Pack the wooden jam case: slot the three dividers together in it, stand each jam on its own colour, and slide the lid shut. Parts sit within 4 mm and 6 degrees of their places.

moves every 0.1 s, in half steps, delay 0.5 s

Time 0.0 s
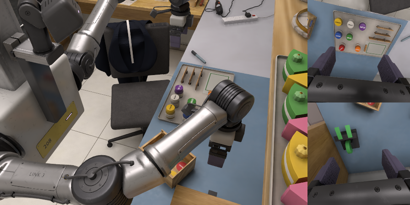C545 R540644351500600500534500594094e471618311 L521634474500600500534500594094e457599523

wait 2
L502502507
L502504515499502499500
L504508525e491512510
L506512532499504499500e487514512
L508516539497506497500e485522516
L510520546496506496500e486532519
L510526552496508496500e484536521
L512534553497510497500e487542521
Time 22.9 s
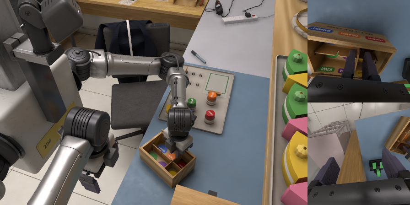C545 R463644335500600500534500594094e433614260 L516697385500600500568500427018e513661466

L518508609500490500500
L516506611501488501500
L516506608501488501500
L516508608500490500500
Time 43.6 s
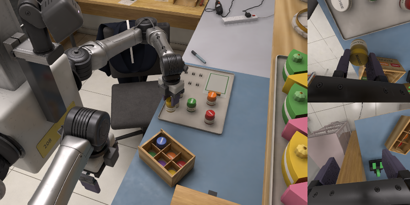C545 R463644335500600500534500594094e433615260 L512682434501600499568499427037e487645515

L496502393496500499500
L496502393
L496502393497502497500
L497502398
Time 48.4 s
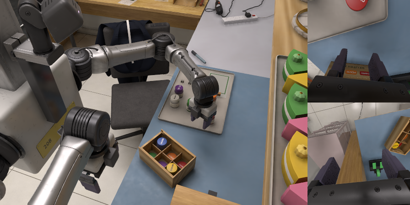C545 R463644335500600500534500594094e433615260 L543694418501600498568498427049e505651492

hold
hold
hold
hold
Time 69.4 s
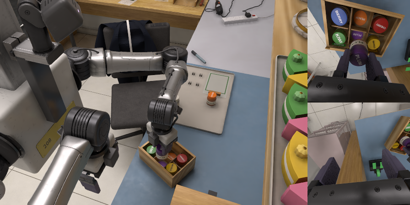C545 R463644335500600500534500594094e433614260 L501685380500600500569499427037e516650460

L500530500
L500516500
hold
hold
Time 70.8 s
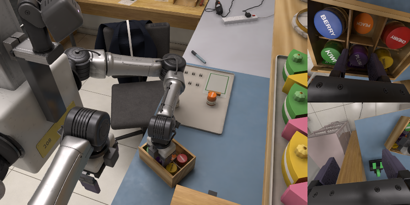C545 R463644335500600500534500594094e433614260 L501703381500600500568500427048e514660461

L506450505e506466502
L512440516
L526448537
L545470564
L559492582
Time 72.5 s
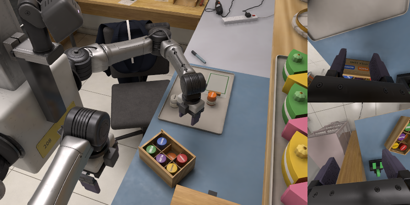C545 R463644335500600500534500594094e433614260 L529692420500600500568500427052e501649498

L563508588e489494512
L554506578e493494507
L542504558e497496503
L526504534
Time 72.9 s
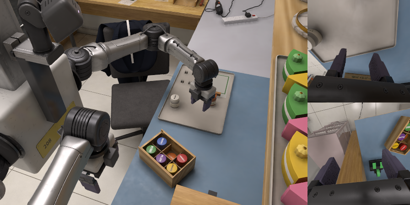C545 R463644335500600500534500594094e433614260 L545694442499600500568500427052e495649506

L512500513
hold
hold
hold
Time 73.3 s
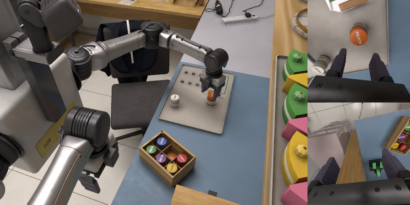C545 R463644335500600500534500594094e433614260 L558695461499600500568500427052e493648509

L500516497
L499532499
L499540499
L500536500
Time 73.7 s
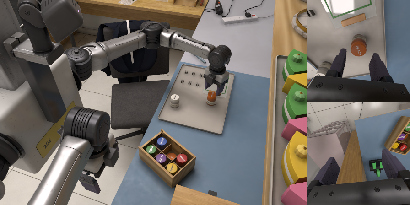C545 R463644335500600500534500594094e433614260 L562695466500600500568500427052e493648509

L500522500
hold
hold
L500498500500500500474
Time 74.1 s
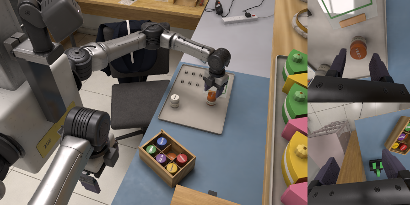C545 R463644335500600500534500594094e433614260 L562700465500600500568500427052e493649509

L500500500
hold
hold
hold
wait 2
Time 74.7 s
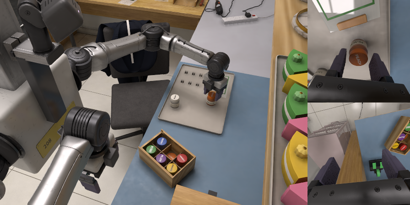C545 R463644335500600500534500594094e433614260 L562704465500600500568500427052e493651508

hold
L500478500
L499452499
L495424493
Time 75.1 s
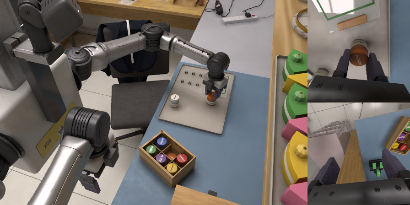C545 R463644335500600500534500594094e433614260 L562704465500600500568500427037e493651508

L488410484
L473420458
L456446435500500500500e508478494
L446474417
L440494411
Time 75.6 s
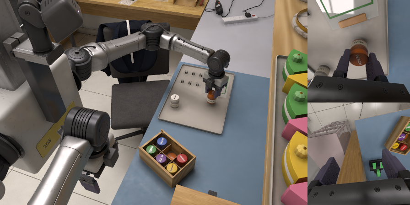C545 R463644335500600500534500594094e433614260 L562699465500600500568500427037e493649509

L438502407
L436502406
L436502406
L438504407
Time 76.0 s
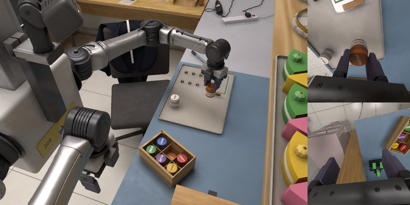C545 R463644335500600500534500594094e433615260 L556683457500600500568500427037e493644508

L439504406e534502450
L438502405e535498446
L438500407
L438502407
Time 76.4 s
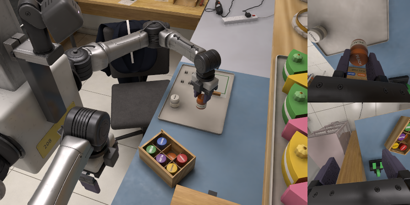C545 R463644335500600500534500594094e433615260 L543682437501600500568500427037e497645504

L438502407
L440502411
L453502429
L467500452
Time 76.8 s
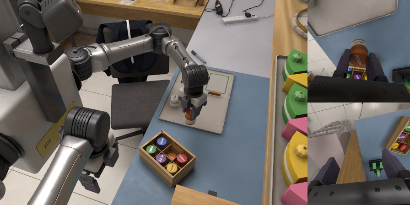C545 R463644335500600500534500594094e433614260 L531683419500600500568500427037e504646494

L483500477
hold
L500500500
hold
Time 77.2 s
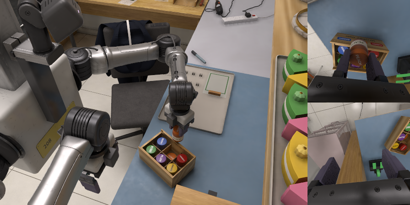C545 R463644335500600500534500594094e433614260 L515683397500600500568500427037e511647478

L500502500
L500516500
L500534500
L500552500
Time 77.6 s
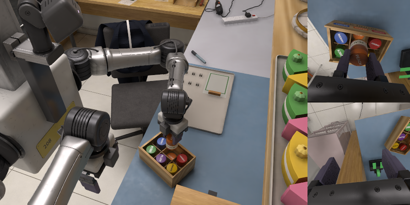C545 R463644335500600500534500594094e433614260 L511683390500600500568500427037e513648471

L500560500e496524504
L500558500
L501548501
L500540500
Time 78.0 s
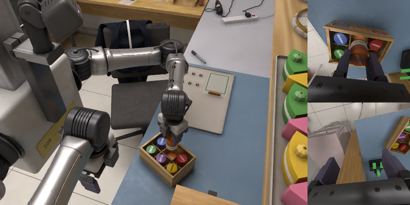C545 R463644335500600500534500594094e433614260 L511685390500600500568500427037e513649471

L500528500
L500514500
hold
hold
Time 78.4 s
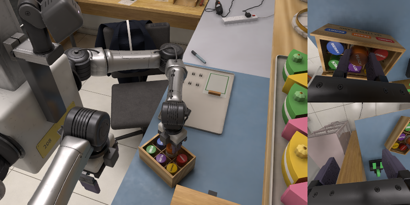C545 R463644335500600500534500594094e433615260 L511698390500600500568500427037e513654472

L500502500500500500515
hold
hold
L500500500
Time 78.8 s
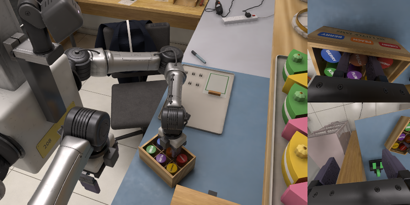C545 R463644335500600500534500594094e433615260 L511703390500600500568500427037e512658472

hold
hold
L500488500
L500470500
L503454503
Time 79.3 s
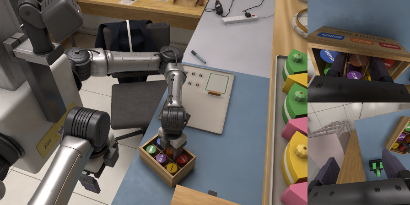C545 R463644335500600500534500594094e433615260 L511704390500600500568500427052e512658472

L508444509500498500500
L514452520500488500480
L520472531500476500500
L528490544500466500500
L534500555500462500500
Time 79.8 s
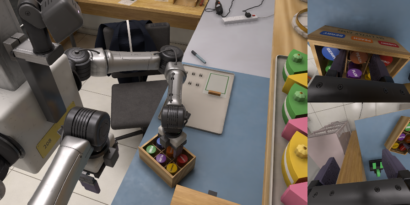C545 R463644335500600500534500594094e433615260 L511700390500600500568500427052e512656472

L536506559500464500500
L536508559500464500500
L537510557500462500500e479490545
L537510557500462500500e478490542
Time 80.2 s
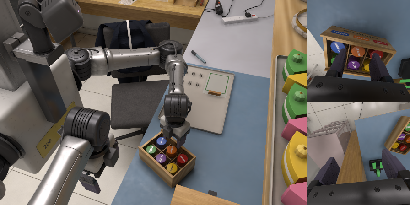C545 R463644335500600500534500594094e433615260 L514691394500600500575500433052e512652476

L536508556500464500500
L536508556501464501500
L536510556500462500500
L536510556500462500500
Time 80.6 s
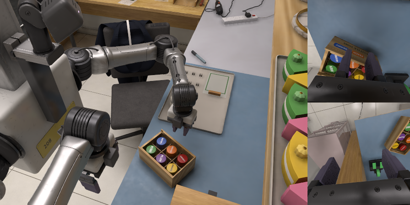C545 R463644335500600500534500594094e433615260 L521692406500600500590500457032e507652487

L537508557501464499500
L536508556501464499500
L536510556500464500500
L536510556500464500500
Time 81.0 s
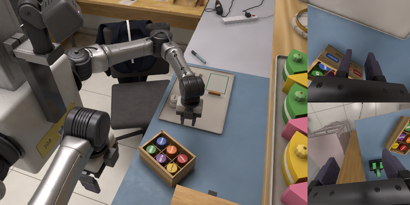C545 R463644335500600500534500594094e433615260 L529694419500600500599500484032e502650496

L537510557500462500500
L536508556500462500500
L536508556500464500500
L536510556501464499500
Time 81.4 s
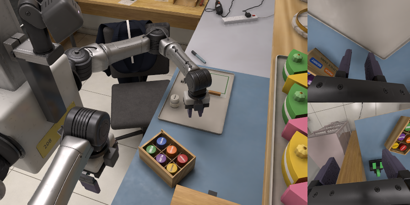C545 R463644335500600500534500594094e433615260 L537696431500600500599500512032e498650502

L536510556501462499500
L537508557500462500500e491494510
L537508557500464500500e493494507
L536508556500464500500e496498504
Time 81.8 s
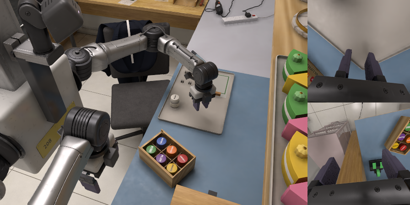C545 R463644335500600500534500594094e433615260 L544698442500600500593500536032e494651507

L536510556500464500500e497498503
L536510556501462499500
L536508556501462499500
L534510555500464500500
